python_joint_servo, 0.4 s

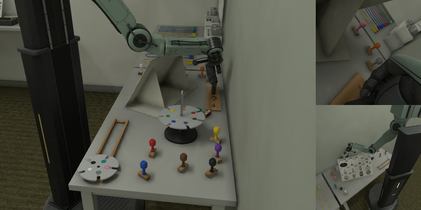R joints -43 27 59 37 -68 -93, 456 508 81, 22 14 -97, -53 85 0, 13, tips 20 38 148, 31 71 150, 8 70 150, -13 49 70. Torso joints 798. Base. Camera 962 -879 728, -46 75 -47, 86 52 0
arm.servo_j([-0.753, 0.476, 1.026, 0.640, -1.190, -1.616])
arm.gripper.move(0.013)
arm.move_thumb(0.020, 0.038, 0.148)
arm.move_index(0.031, 0.071, 0.150)
arm.move_middle(0.008, 0.070, 0.150)
arm.move_ring(-0.013, 0.049, 0.070)
torso.move(0.798)
base.move(0.000, 0.000, 0.000)

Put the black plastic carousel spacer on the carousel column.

arm.servo_j([-0.754, 0.461, 1.158, 0.615, -1.284, -1.543])
arm.gripper.move(0.000)
arm.move_thumb(0.020, 0.047, 0.146)
arm.move_index(0.030, 0.066, 0.149)
arm.move_middle(0.008, 0.068, 0.148)
arm.move_ring(-0.014, 0.051, 0.068)
